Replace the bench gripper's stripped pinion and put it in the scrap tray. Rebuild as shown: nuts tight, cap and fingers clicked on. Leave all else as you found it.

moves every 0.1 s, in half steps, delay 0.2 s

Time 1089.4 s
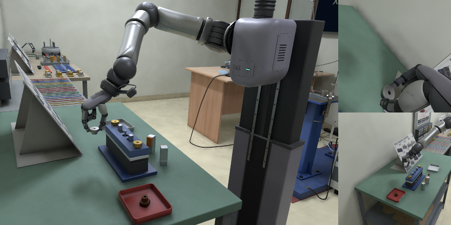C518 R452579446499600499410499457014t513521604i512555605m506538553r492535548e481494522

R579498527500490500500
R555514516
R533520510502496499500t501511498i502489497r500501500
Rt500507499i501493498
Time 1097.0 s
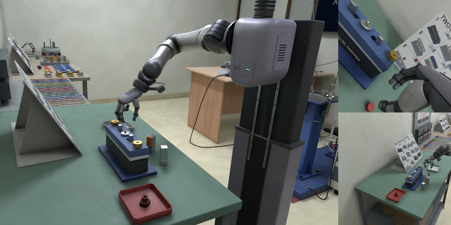C518 R467593494500600500413500450031t513518604i519561605m505560605r492534556e510526574

R500538504
hold
hold
hold
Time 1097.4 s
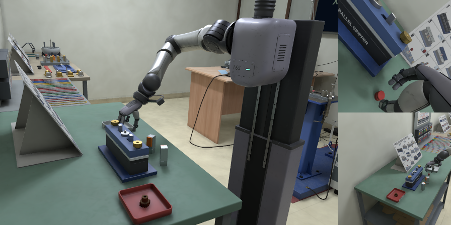C518 R467603496499600500413500450030t513518605i519560606m505560605r492534556e508525572

hold
hold
hold
R501500497
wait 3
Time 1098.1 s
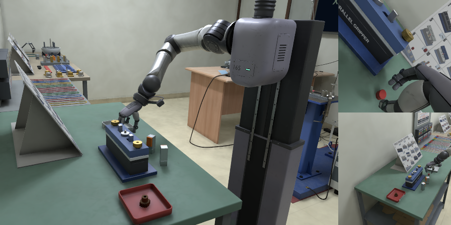C518 R467603496500600500413500451030t513518605i519560606m505560605r492534556e507525572

R499510498
R499522498500502500500
R499530498
R499530498
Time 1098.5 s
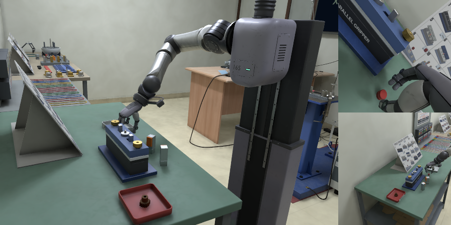C518 R466605496500600500413500451030t513518605i519560606m505560605r492534556e507526572

R501522497
hold
hold
hold
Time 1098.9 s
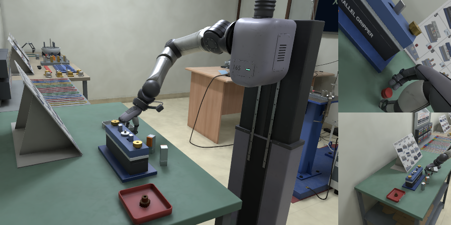C518 R466608496500600500413500451030t513518605i519560606m505560605r492534556e508531572

hold
Rt500504500i500495500m500496500
Rt500505500i500494500m500495500
Rt500505500i500494500m500495500
Rt500505500i500494500m500495500
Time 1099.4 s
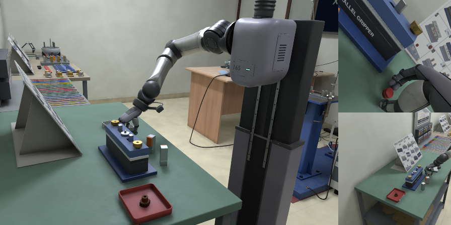C518 R466609496500600500413500451022t513521605i519556606m505557605r492534556e509531572

Rt500504500i500494500m500495500
Rt500504500i500494500m500495500
Rt500501500i500497500m500495500
Ri500499499m500494500
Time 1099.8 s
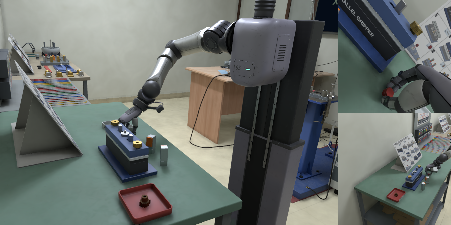C518 R466608496500600500413500451014t513525605i520550606m505551606r492534556e509531572

Rt500504499i500496499m500499499
Rt500509497i500494498m500498498r500500499
R502496499t501512497i499494498m500498498r500500497
R500482500
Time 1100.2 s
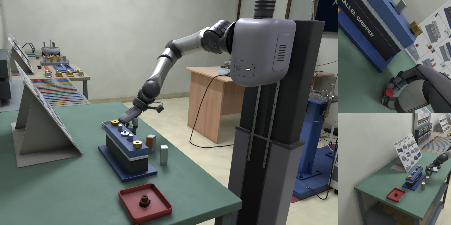C518 R466609496500600500413500451012t512525604i521549606m505550605r492534555e509531572

R501464497m500496498
R501440493r500500498e486448504
R503424486i499494498r500500498
R504406474r500500498
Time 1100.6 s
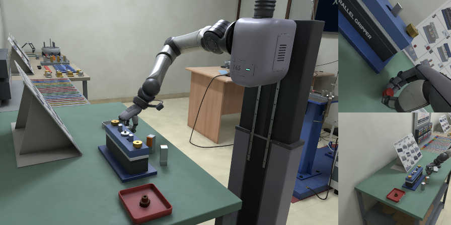C518 R466603496500600500413500452011t512526605i520549606m505550605r492534552e506525572

R505392461r500500498
R505386439500498500500r500500498
R506392417t502511497m500495498r500501498
R506408397r500501498
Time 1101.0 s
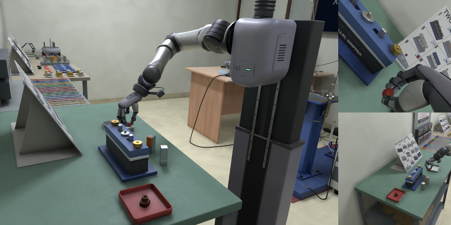C518 R467587489500600500413499451011t512526605i520549606m505550605r492534549e506522572

R506426382t502512497i499493498
R509448372t502513496i498493498r500501499
R511470367r500501499e423398339
R512490375m499494498e442438349
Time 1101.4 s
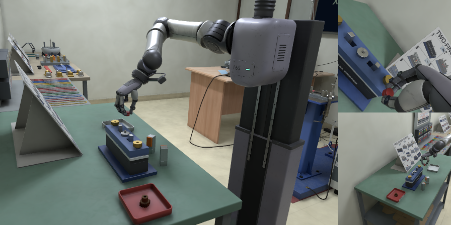C518 R467576475499600500413499451011t513526605i521549606m506550605r492535548e491502556

R511508389r500501499
R510520415
R509530444
R506528469
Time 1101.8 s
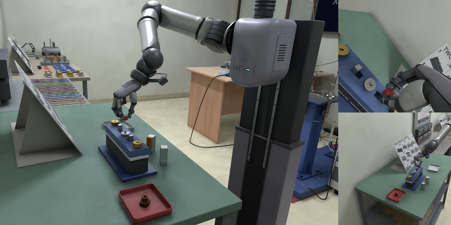C518 R469576457500600500413500451011t513526604i520549606m505550605r492536547e483493534

hold
R502508495
hold
hold
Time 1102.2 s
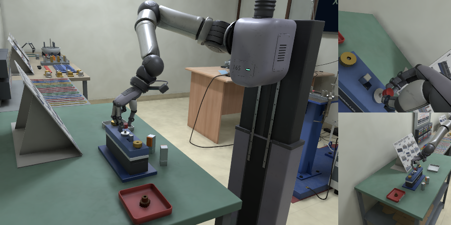C518 R469580453500600500413500451011t513526604i520549606m505550605r492536547e482495528

hold
R504500498
R503502497
R503506497
R503508497
R504512498
R502514499
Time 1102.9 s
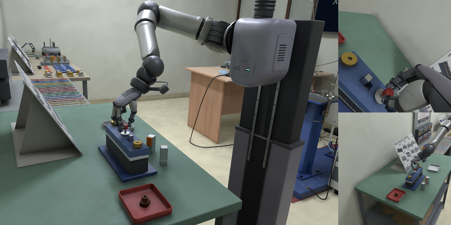C518 R469580452500600500413500451011t513526604i520549606m505550605r492536547e481495527

hold
hold
hold
R502500499
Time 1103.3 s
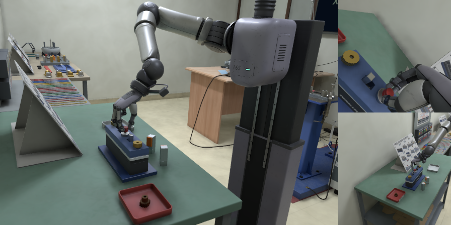C518 R469582453500600500413500451011t513526605i520549606m505550605r492536547e481496527

hold
hold
R502498499t501506499i500496499m500497499
R502496499t500499500i500499500m500499500
Rt500499500i500502500m500502500
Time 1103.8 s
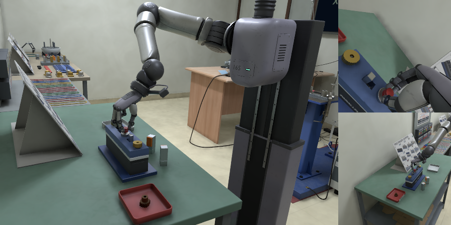C518 R469582453500600500413500451011t513526605i520549606m505550605r492536547e481496527

Rt500498500i499503500m500503500
Rt500497500i499504500m500504500
R502496499t500494500i500509500m500507500r500499502
R503492501t500496500i500507500r500499504
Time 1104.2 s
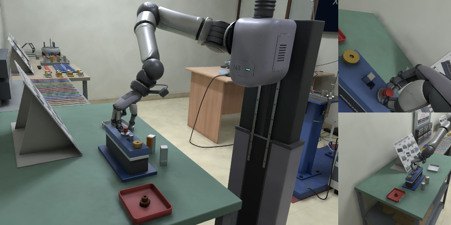C518 R469582453500600500413500451019t513522605i519553606m505553606r492536547e481496527

R503488503t500499499i500504499r500499505
R503484503t500501500r500499505
R503482501t500501500r500499504
Rr500499503
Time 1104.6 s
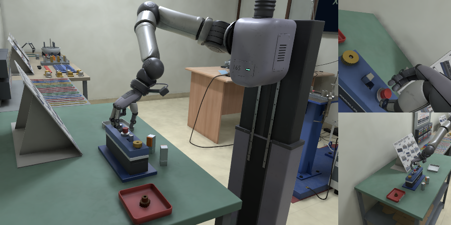C518 R470580453500600500413499451026t513520605i519558605m505558606r492535552e481495527

Rr500499502
hold
Rr500500501
hold
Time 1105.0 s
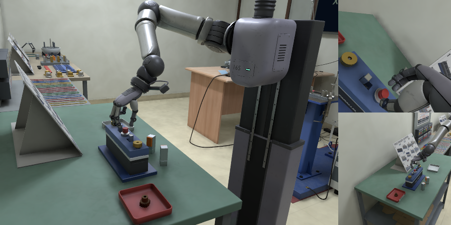C518 R470579453500600500413500451026t513520605i519558605m505558606r492534555e482494528

R502498499
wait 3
R503498501
hold
hold
R502498499
hold
hold
Rt500506500i500496500m500494500
hold
Ri500496500m500494500
Rt500505500i500495500m500494500
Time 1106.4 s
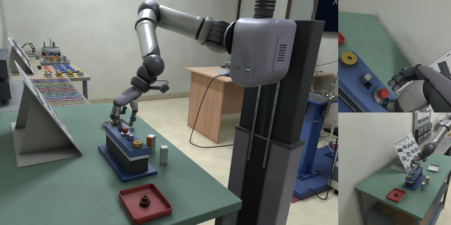C518 R470579453500600500413500451017t513525605i519555605m505553606r492534555e482494528

Rt500505500m500494500
Rt500505500i500495500m500494500
Rt500505500i500495500m500494499
Rt499505500i500495500m500494499
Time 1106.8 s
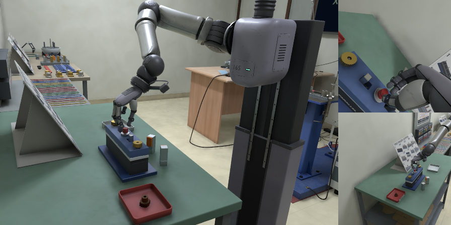C518 R470579453500600500413500451006t513530605i520550605m505546606r492534555e482494528

Rt499505500i500495500
Rt500505500i500495500m500498500
R502500499t500504499i500498500
R502506499t501508497i500497498m500496498r500500499
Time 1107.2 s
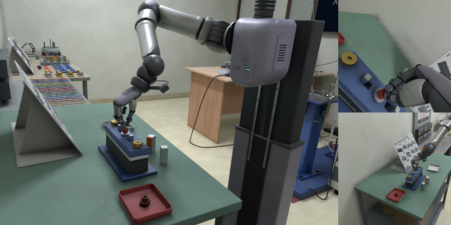C518 R470579453500600500413500451000t513534605i520545606m505542605r492534555e482494528

R502510499t500506498i500498499m500497499r500500497
R502514499
R502516499
R502520499t500508497i499496499m499496498r500501498
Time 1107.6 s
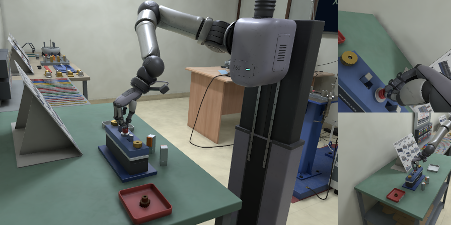C518 R470580453499600499413499451000t513536605i520544605m505542605r492534553e482495528

R502522499t501511496m499495498r500500498
Ri499496498r500500498
Rr500500498
Rr500501498
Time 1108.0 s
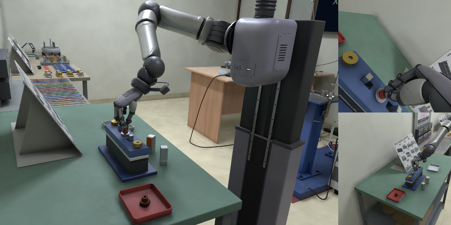C518 R470580453499600499413499451000t512536605i520542605m505541605r492534551e481495527

Rt502512496i499496499
hold
Rt501511496r500501498
R500514500t501508497i499498499m500498498r500500499
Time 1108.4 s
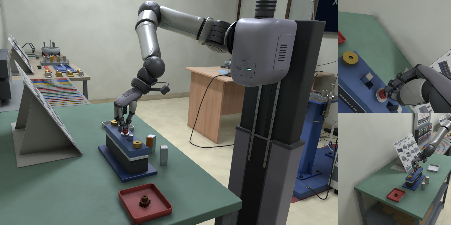C518 R470580453499600499413499451000t512537605i520542605m505541605r492535549e481495527

R500504500t501498499i500506500m501506500r500499502
R500498500t500487500i500514500m501515500r500499504
R500492500502500499500t500482500i501516500m501516500r500500506
Rt500481500i500514500r500499505
Rt500490500i500506500m500506500r500499504
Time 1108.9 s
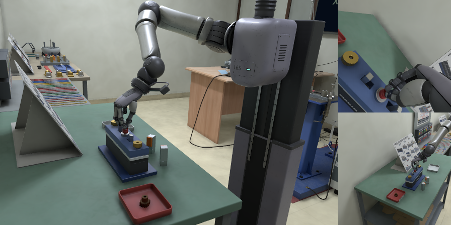C518 R470580453500600500413500451013t512528604i520553605m506553605r492535552e482495528

Rt500497500
hold
R500502500
R502508499
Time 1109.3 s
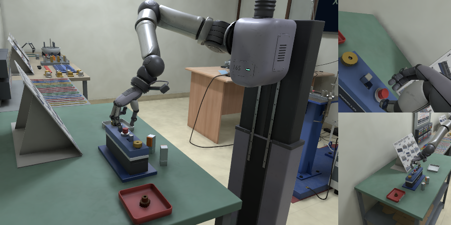C518 R470579453500600500413500451028t512519604i520559605m506559605r492534556e482494528

R502514499e496514500
R502518499
R502518499
R502516499
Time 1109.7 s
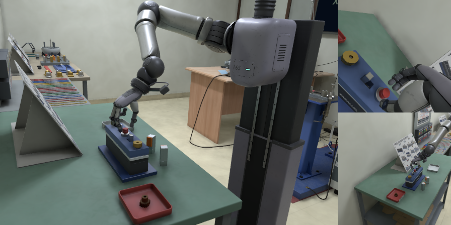C518 R470581453500600500413500451028t512519604i520559605m506559605r492534556e481495528

hold
R502506499
hold
hold
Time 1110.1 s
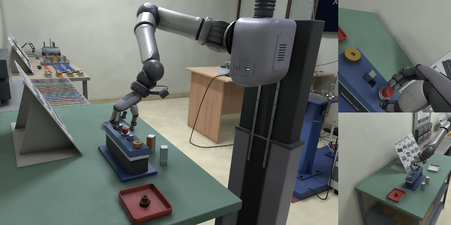C518 R470583453500600500413500451028t512519604i520559605m506559605r492534556e481497527

hold
Rt500504500i500497500m500496500
Rt500505500i500496500
Rm500496500
Rt500504500i500496500m500495500
